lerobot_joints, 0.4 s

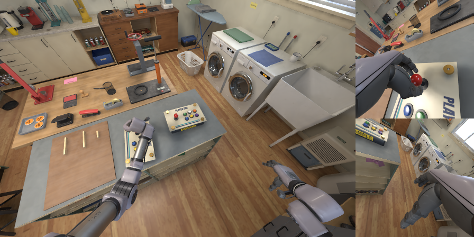R joints -30 65 126 28 -50 44, 399 -420 194, 0 0 -100, 100 0 0, 96, tips 15 -12 123, 26 105 124, 5 106 125, -16 106 122, -40 102 103. L joints 20 2 76 -32 -80 66, 550 381 108, 1 1 -100, -42 -91 -1, 39, tips 15 -19 124, 23 -74 126, 5 -74 125, -11 -40 66, -27 -38 60. Torso joints 775. Base. Head 11 57. Camera 228 14 855, 53 11 -84, 20 -98 0
{"right_j1.pos": -29.6, "right_j2.pos": 64.9, "right_j3.pos": 126.4, "right_j4.pos": 27.9, "right_j5.pos": -50.3, "right_j6.pos": 44.3, "right_grip.pos": 100, "right_thumb_x.pos": 15.0, "right_thumb_y.pos": -12.1, "right_thumb_z.pos": 123.1, "right_index_x.pos": 25.9, "right_index_y.pos": 105.4, "right_index_z.pos": 124.4, "right_middle_x.pos": 5.0, "right_middle_y.pos": 106.3, "right_middle_z.pos": 125.3, "right_ring_x.pos": -16.1, "right_ring_y.pos": 106.2, "right_ring_z.pos": 121.7, "right_little_x.pos": -39.7, "right_little_y.pos": 102.0, "right_little_z.pos": 103.2, "left_j1.pos": 19.8, "left_j2.pos": 2.1, "left_j3.pos": 76.4, "left_j4.pos": -31.9, "left_j5.pos": -79.9, "left_j6.pos": 66.1, "left_grip.pos": 41, "left_thumb_x.pos": 15.4, "left_thumb_y.pos": -19.5, "left_thumb_z.pos": 124.2, "left_index_x.pos": 22.9, "left_index_y.pos": -74.3, "left_index_z.pos": 125.7, "left_middle_x.pos": 5.0, "left_middle_y.pos": -73.6, "left_middle_z.pos": 125.1, "left_ring_x.pos": -11.3, "left_ring_y.pos": -40.1, "left_ring_z.pos": 66.1, "left_little_x.pos": -27.1, "left_little_y.pos": -37.8, "left_little_z.pos": 59.6, "t1.pos": 774.8, "forward.pos": 0.0, "left.pos": 0.0, "turn_left.pos": 0.0, "pan.pos": 11.4, "tilt.pos": 57.3}

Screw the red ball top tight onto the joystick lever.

{"right_j1.pos": -29.6, "right_j2.pos": 64.9, "right_j3.pos": 126.4, "right_j4.pos": 27.9, "right_j5.pos": -50.3, "right_j6.pos": 44.3, "right_grip.pos": 100, "right_thumb_x.pos": 15.0, "right_thumb_y.pos": -12.0, "right_thumb_z.pos": 123.1, "right_index_x.pos": 25.9, "right_index_y.pos": 105.4, "right_index_z.pos": 124.4, "right_middle_x.pos": 5.0, "right_middle_y.pos": 106.3, "right_middle_z.pos": 125.3, "right_ring_x.pos": -16.1, "right_ring_y.pos": 106.2, "right_ring_z.pos": 121.8, "right_little_x.pos": -39.7, "right_little_y.pos": 102.0, "right_little_z.pos": 103.2, "left_j1.pos": 19.6, "left_j2.pos": 2.3, "left_j3.pos": 76.7, "left_j4.pos": -31.2, "left_j5.pos": -79.3, "left_j6.pos": 64.6, "left_grip.pos": 39, "left_thumb_x.pos": 15.4, "left_thumb_y.pos": -21.5, "left_thumb_z.pos": 124.2, "left_index_x.pos": 22.4, "left_index_y.pos": -70.7, "left_index_z.pos": 124.7, "left_middle_x.pos": 5.0, "left_middle_y.pos": -71.6, "left_middle_z.pos": 125.1, "left_ring_x.pos": -11.3, "left_ring_y.pos": -40.1, "left_ring_z.pos": 66.2, "left_little_x.pos": -27.4, "left_little_y.pos": -37.8, "left_little_z.pos": 58.9, "t1.pos": 774.8, "forward.pos": 0.3, "left.pos": 0.0, "turn_left.pos": 0.0, "pan.pos": 11.3, "tilt.pos": 57.3}
